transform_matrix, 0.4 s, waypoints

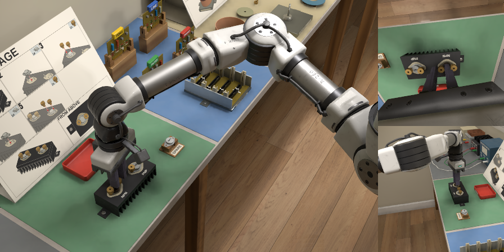R 708 294 68, 0 0 -100, -33 95 0, 20. Base. Camera 78 721 984, 49 -51 -71, -72 -70 1
matrix: -0.945 -0.326 -0.002 0.708 -0.326 0.945 -0.001 0.294 0.002 -0.001 -1.000 0.068; gripper: 0.020
base: 0.000 0.000 0.000

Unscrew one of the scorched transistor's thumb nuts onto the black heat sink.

matrix: -0.991 -0.130 0.001 0.708 -0.130 0.991 0.000 0.294 -0.001 0.000 -1.000 0.064; gripper: 0.000
